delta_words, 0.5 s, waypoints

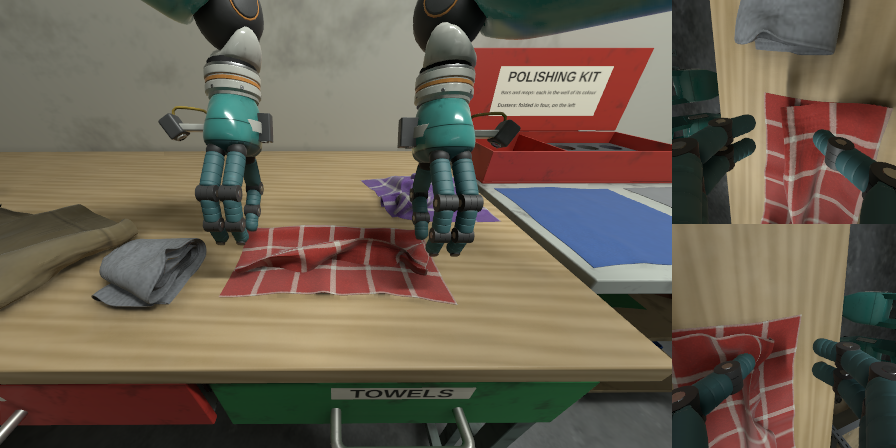R 117 170 239, -1 92 -39, 1 -39 -92, 50, tips 0 -34 146, 12 33 147, -12 33 147. L -119 167 255, -1 92 -38, 0 38 92, 50, tips 0 34 145, 12 -33 146, -12 -33 146. Base. Head 0 33. Camera 1055, 0 54 84, 100 0 0

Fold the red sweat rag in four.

R up 47 near 6 tipaway 10 open 1t500500500i500500500m500501500 L up 47 near 5 tipaway 11 open 1t500500500i500500500m500499500 B500500500
